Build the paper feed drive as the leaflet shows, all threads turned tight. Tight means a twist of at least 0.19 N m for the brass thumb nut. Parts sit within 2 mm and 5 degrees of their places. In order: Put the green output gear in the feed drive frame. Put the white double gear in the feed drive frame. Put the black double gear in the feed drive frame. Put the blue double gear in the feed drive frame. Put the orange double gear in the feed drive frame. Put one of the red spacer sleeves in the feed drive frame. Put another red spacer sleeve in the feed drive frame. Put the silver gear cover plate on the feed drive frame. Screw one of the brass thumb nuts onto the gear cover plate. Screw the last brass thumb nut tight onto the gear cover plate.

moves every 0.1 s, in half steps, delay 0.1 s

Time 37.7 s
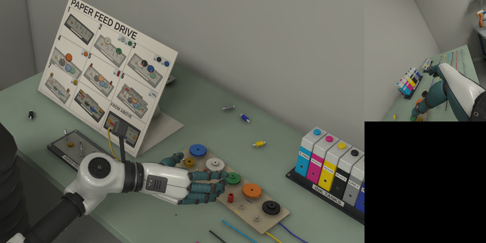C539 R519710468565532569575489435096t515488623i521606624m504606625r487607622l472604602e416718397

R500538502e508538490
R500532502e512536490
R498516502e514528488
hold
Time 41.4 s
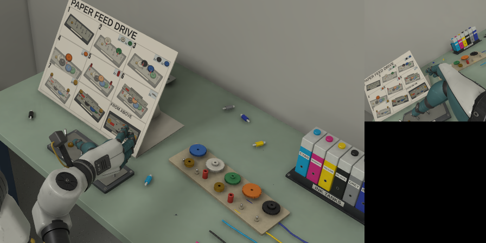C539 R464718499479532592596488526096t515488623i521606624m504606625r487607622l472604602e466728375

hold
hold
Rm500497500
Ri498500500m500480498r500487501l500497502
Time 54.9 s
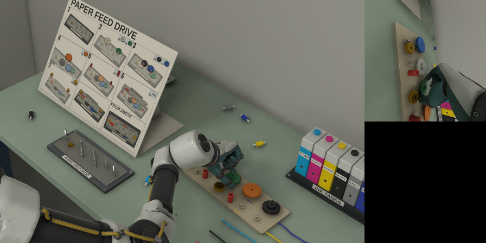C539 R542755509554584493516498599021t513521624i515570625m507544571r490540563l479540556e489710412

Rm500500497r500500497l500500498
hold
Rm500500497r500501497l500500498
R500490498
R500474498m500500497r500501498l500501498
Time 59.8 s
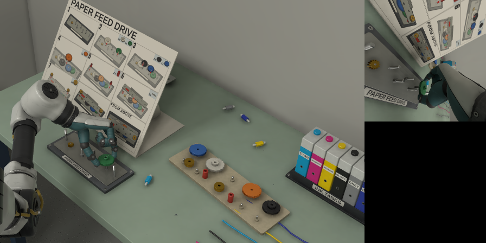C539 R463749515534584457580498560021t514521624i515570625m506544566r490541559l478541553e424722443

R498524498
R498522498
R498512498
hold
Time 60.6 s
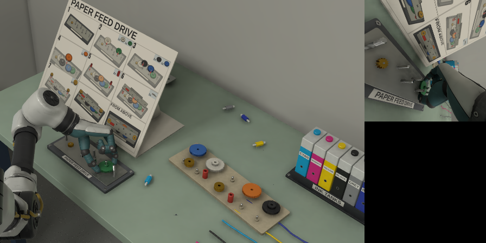C539 R463754515534584457580498560021t513521624i515570626m506544566r490541559l478541553e424723442

Rt503512498i501489497l500501498
Rt503513498i501488497m500500498r500501498
Rm500500498
hold
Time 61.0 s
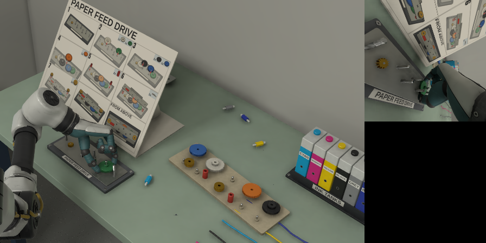C539 R463754515534584457580498560021t513521625i515570625m506545564r490543557l478542551e424722442

Rr500500499
Rt502506499i501494499
Rt501500500i501500500m500500501r500500501
Rt500498500i500502500r500500501
Rt500496500i500504500
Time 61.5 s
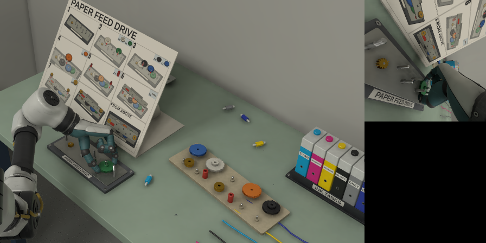C539 R463754515534584457580498560023t513520624i515571625m506545563r490543557l478542551e424722442

hold
hold
Rt501497500
hold
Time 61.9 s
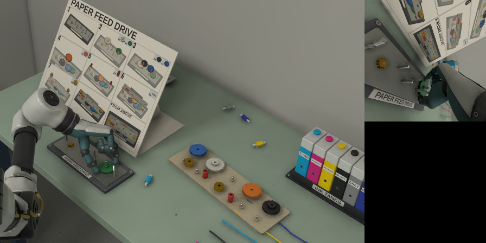C539 R463755515534584457580498560027t512517624i515574625m506545564r490543557l478542551e424723442

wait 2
R500482498t502493500i500507500m500499504r500499502l500500502
R500456498t503493500i500509500m500500506r500498506l501498505
R518434500500490502500t502497500i500505500m500500506l500499503
R548430500498476504500t501501500m500500506r500500504l501498505
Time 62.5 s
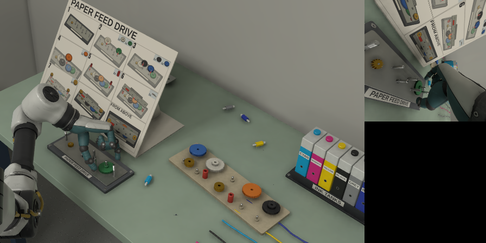C539 R463750516534584457580498560037t515511624i515581625m506544568r490541561l478540555e425722442

R576438498498466506500i500499500r500500502
R592450498498464506500t500502500m500499503r500500502
R596456500498462506500l500500502
R598458502496462506500r500500502
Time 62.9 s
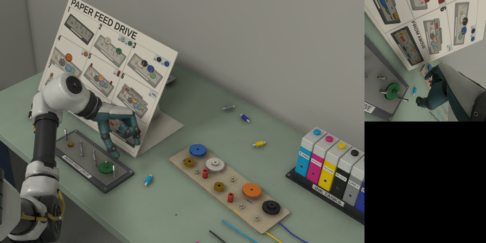C539 R481738516540585466562503579034t515513624i515581625m506543574r490541565l479539559e441723440

R596460502498462506500r500499501
R598466500500464504500r500499501
R596476500504464500500
R598490502506464496500
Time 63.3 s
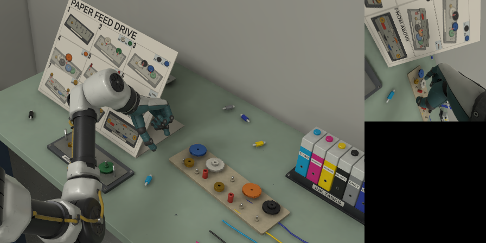C539 R499732517545586474542505590034t515513624i515581625m506543574r490540566l479539559e457721436

R598506504506462496500
R598518504506462496500
R596530504508462496500
R592542504508464496500
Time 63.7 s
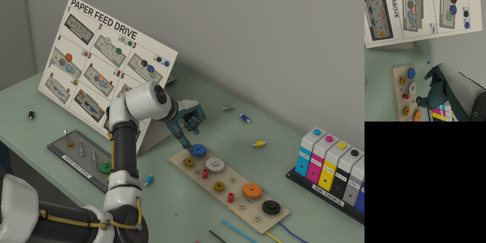C539 R519735519552585490517501598034t515513624i515581625m506543574r490540566l479539559e478715426

R570546504506470496500
R540546502504482498500
R512536500502492500500
R498518498502498500500
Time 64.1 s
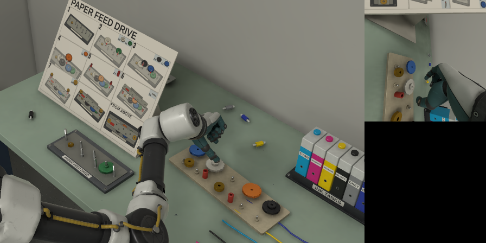C539 R532744521554584502500498600034t515513624i515581625m506543574r490540566l479539559e487710419

hold
hold
hold
hold
hold
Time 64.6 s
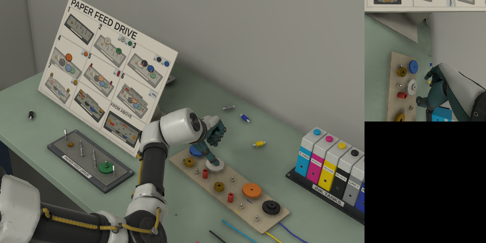C539 R532745521554584503500497600034t515513624i515581625m506543574r490540566l479539559e486710418

hold
R498512498
R500526498
R498534496
R498528498500498498500
R498522498
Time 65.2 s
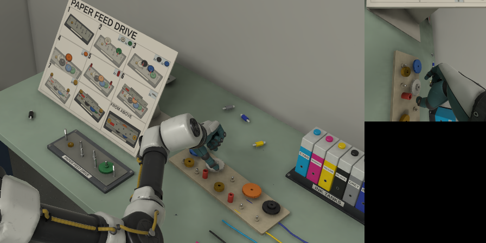C539 R532750521554584503500497600034t515513624i515581625m506543574r490540566l479539559e485712418

R498516498
R498512498
R498508498
R498502498
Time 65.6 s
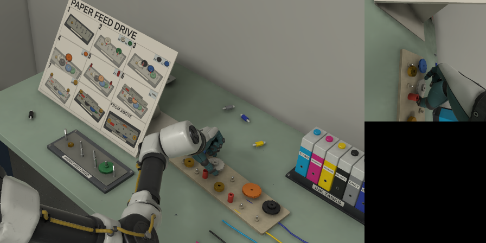C539 R532755520555584503499497600034t515513624i515581625m506543574r490540566l479539559e483714419

hold
hold
R500500498
Rt501505500i500495500
hold
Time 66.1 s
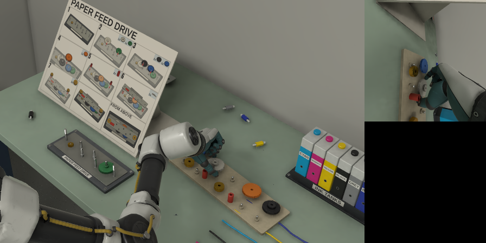C539 R531755520555584503499497600034t514513624i515581625m506543574r490540566l479539559e482714419

Ri500495500
Ri500495500
Rt501505500i500499500
hold
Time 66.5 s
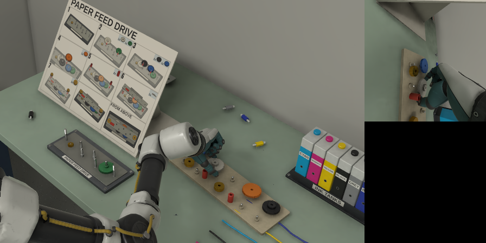C539 R532755520555584503499498600030t514514624i515576626m506543574r490540566l479539559e482714419

Rt501503500i501496500
Rt501507499i501492499m500500498r500500498l500500498
Rt501512499i501487498m500500497r500500497l501500497
Rt502511499m500500497
Rt502512499i501487498m500500497r500500497l501501497
Rm500500497r500500497
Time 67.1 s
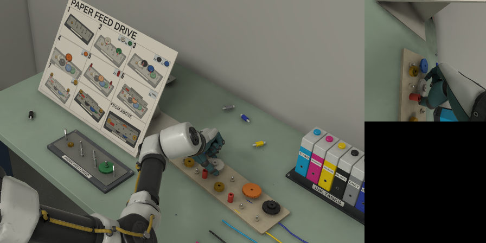C539 R532755521555584503499497600027t513517624i515574625m507543571r490540563l479539557e482714419

Rm500500497l500500498
Rm500500497r500500497l500500498
hold
Rm500500497r500501497l500501498
R500490498
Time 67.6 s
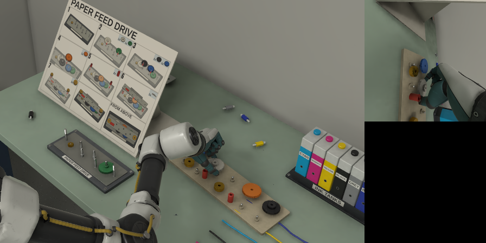C539 R532755521555584503499497600027t513517624i515573626m507543567r491540559l479540554e482714419

R500474498
R490446500500506502500t501510499i501489498m500501498r499501499l500501499
R470420502498514504500t500506499i501493499
R444412506496522506500t500505499i501494499m500501500r499502500
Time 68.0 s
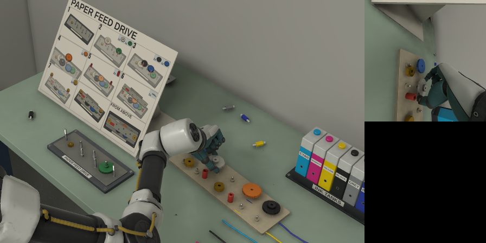C539 R531751521554584502500498600027t515517625i515573626m507544564r490541557l479541552e484713419

R420422510496530506500t500506499m500500502r500501501l500499501
R404440514494532508500t500508499i501493499
R396450516494534508500t500509499i501492499m500500501
R392458516494534508500t500510499i501490498m500501499r500500499l500501499
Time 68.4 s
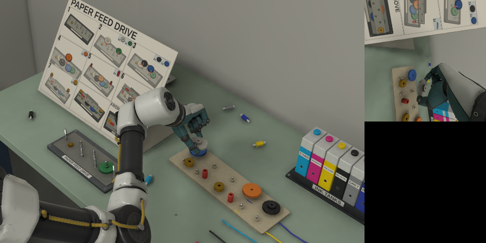C539 R517737522550586490518501598028t514516624i515573626m507544565r490542558l478541552e477715427

R390470516494534508500t500512499i501489498m500501498r500501498
R390484518494532508500t501513498i501488497
R388498518494532508500i501488498
R388510520494532504500m500500499
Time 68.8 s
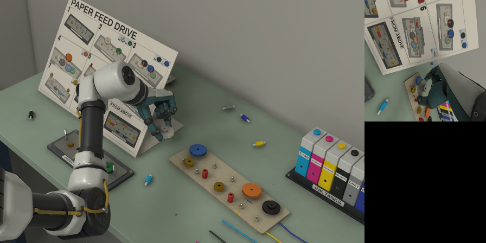C539 R496731525541588477540506591028t514517624i515573625m507545564r490543556l478542551e456717442

R390516520496532500500t501512498
R390518520498532496500
R390518518500530490500t500510499i501489498
R390518518502530486500t500509499i501490498
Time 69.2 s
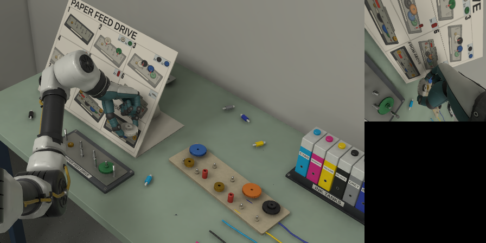C539 R473734529533588466560509580027t514517624i515573626m507545563r490543556l478542551e435715451

R388520518502530484500t500510499i501489498
R400530516502528484500t501512498i502488498
R416550514502526486500
R446550508502518492500
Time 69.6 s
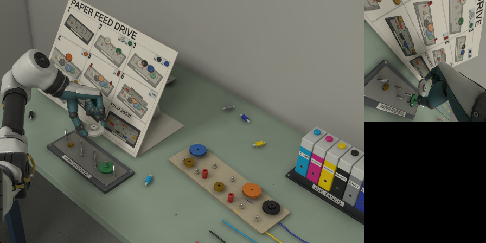C539 R452739532534585460575501566028t514516624i515573625m507545563r490543556l478542551e418708456

R474526502502508496500
hold
R498498496
hold
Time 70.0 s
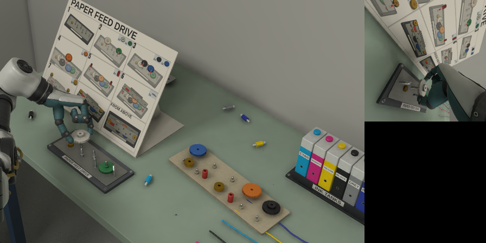C539 R445746534535584458580497560027t514517624i516573626m507545563r490543556l478542551e413703459

hold
hold
hold
R500504496
R500510494
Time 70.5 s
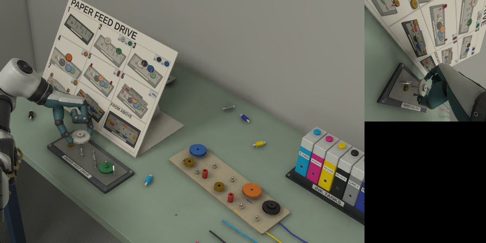C539 R445746534534584458580497560027t514517624i516573626m507545563r490543556l478542551e413703459

hold
R498500498
hold
R498496498
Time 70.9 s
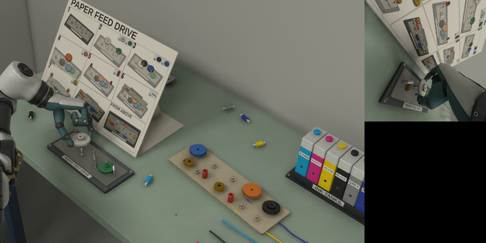C539 R445748533534584458580497560027t514517624i516573626m507545563r490543556l478542551e413703459

hold
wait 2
R498500498
R498506498
R498512498
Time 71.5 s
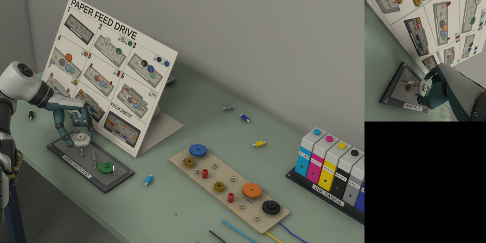C539 R445749533534584458580497560027t514517624i516573626m507545563r490543556l478542551e413703459

R498518498
R500522496
R500522496
hold
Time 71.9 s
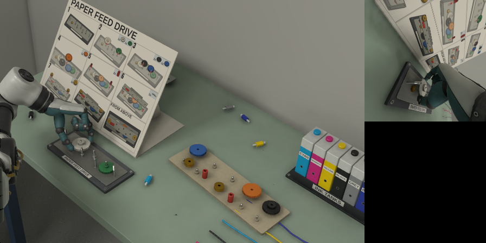C539 R445753533534584458580497560027t514517624i516573626m507545563r490543556l478542551e413703459

R498502498
hold
hold
hold
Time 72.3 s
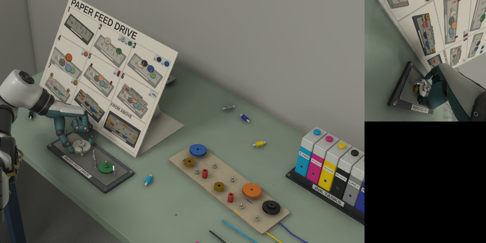C539 R445754533534584458580497560027t513517624i516573626m507545563r490543556l478542551e413702460

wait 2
Rt501506499i500494499
Rt501500500i500499500
Rt500498500i500502500
Rt500496500i500504500
hold
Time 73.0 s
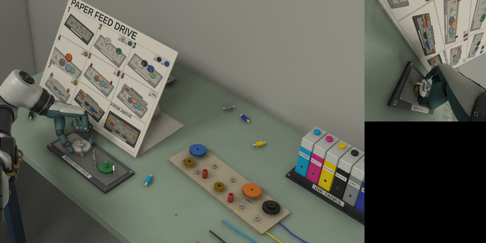C539 R445754533534584458580497560029t513516624i515575626m507545563r490543556l478542551e413702460

hold
Rt501498500
Rt501498500
Rt501498500
hold
R500480498t503503501i500497500m500498511r500497510l501497508
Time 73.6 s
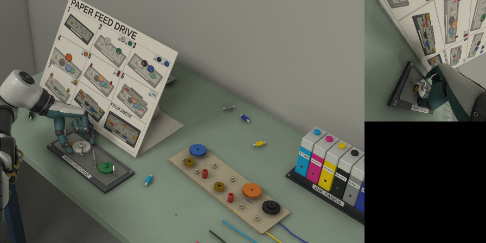C539 R445755533534584458580497560034t512513624i515578626m507545563r490543556l478542551e414702460

R502454496t503508500i500493499m500498510r500497508l501498507
R522436490498502500500t502513499i501489498m500500504r500499503l501499503
R558436476496504500500t501501500i500502500m500501504r500500502l500500502
R590448466494504500500t500497501r500500502
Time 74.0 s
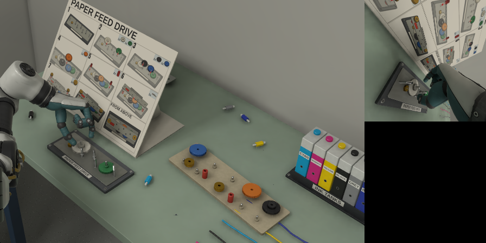C539 R447746532534584457581498559020t515522624i516569624m507544571r490541563l479540557e414704458

R606460460492504500500r500500502
R608468458492504500500r500500501
R608470458492504500500t500499500r500500501
R606472458494504500500
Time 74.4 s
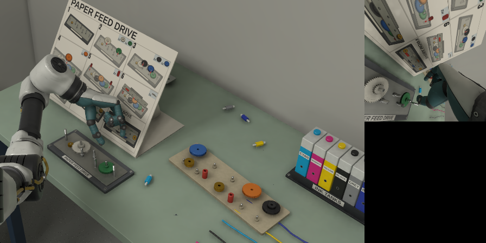C539 R469739525532582452582501557029t515517625i515577625m507544575r490540565l478539559e426710455

R606472460494504500500
R608472458494502498500
R608470458494500496500
R608474456496498496500
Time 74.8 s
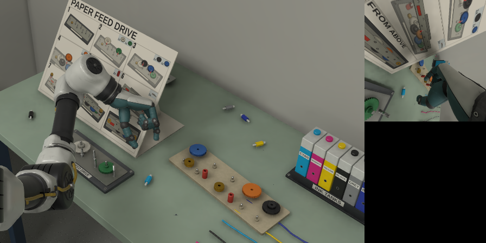C539 R490734517532579448583503555029t515516625i515577625m507544575r490540566l478539559e441712452

R606476458496496496500
R606484454496494494500
R604492454498494494500
R604502452498494494500
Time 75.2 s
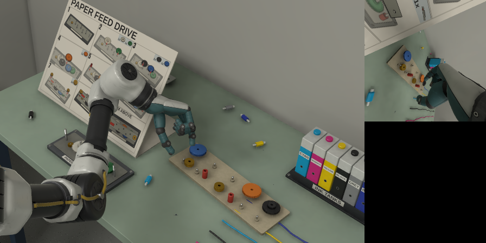C539 R512731508535577447582502558029t515516625i515577625m507544575r490540566l478539559e456713446

R606510450498496494500
R604516450498496494500
R604516448498494494500
R602516450498494494500
